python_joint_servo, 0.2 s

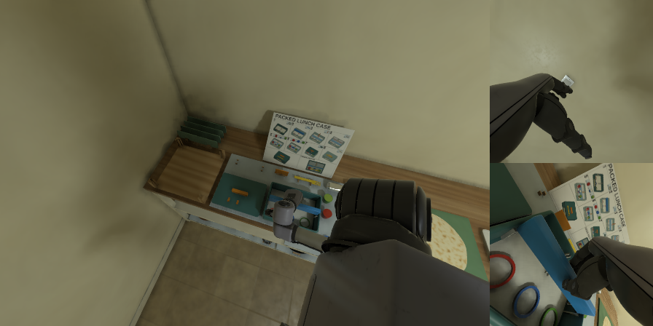R joints -38 4 107 -40 -86 77, 104 -410 109, -43 -14 -89, 27 -96 2, 12, tips 16 32 124, 22 60 126, 5 58 125, -12 43 56, -28 40 51. L joints -32 7 139 153 41 -159, 386 238 296, 52 30 -80, -83 -7 -56, 96, tips 15 12 123, 26 -105 124, 5 -106 125, -16 -106 122, -40 -102 103. Torso joints 795. Base. Camera 191 -60 953, 23 -45 -86, -89 -46 0
right.servo_j([-0.662, 0.065, 1.864, -0.702, -1.498, 1.336])
right.gripper.move(0.012)
right.move_thumb(0.016, 0.032, 0.124)
right.move_index(0.022, 0.060, 0.126)
right.move_middle(0.005, 0.058, 0.125)
right.move_ring(-0.012, 0.043, 0.056)
right.move_little(-0.028, 0.040, 0.051)
left.servo_j([-0.550, 0.130, 2.419, 2.663, 0.718, -2.769])
left.gripper.move(0.096)
left.move_thumb(0.015, 0.012, 0.123)
left.move_index(0.026, -0.105, 0.124)
left.move_middle(0.005, -0.106, 0.125)
left.move_ring(-0.016, -0.106, 0.122)
left.move_little(-0.040, -0.102, 0.103)
torso.move(0.795)
base.move(0.000, 0.000, 0.000)

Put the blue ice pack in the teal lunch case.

right.servo_j([-0.657, 0.064, 1.845, -0.703, -1.487, 1.346])
right.gripper.move(0.000)
right.move_thumb(0.020, 0.064, 0.109)
right.move_index(0.020, 0.041, 0.118)
right.move_middle(0.005, 0.044, 0.117)
right.move_little(-0.027, 0.040, 0.051)
